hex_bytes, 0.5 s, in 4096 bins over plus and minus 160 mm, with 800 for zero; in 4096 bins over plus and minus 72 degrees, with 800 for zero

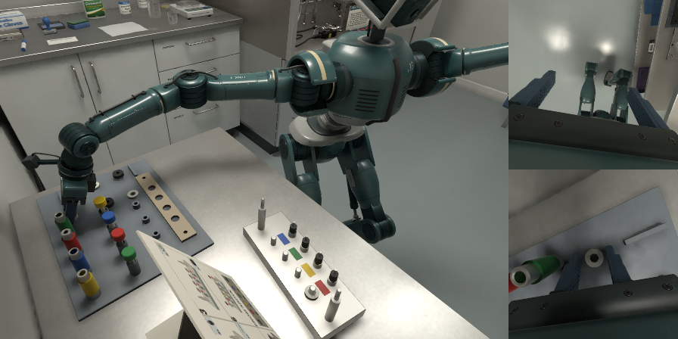R -439 579 526, -35 92 -16, -44 -1 90, 38. L 642 316 662, 0 100 0, -94 0 -35, 110. Base. Camera 606, 2 63 77, 100 -3 0

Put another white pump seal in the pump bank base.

8097FC7E5800800800FFF800800800800800800000800800800
